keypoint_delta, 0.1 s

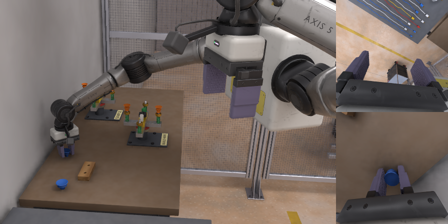R -372 721 1235, 0 100 0, -80 0 -60, 28. L 102 205 538, 0 100 0, -29 0 96, 94. Base. Camera 1592, 1 40 92, 100 -4 0

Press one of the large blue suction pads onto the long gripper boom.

R500500500478500483522500517 B500500500
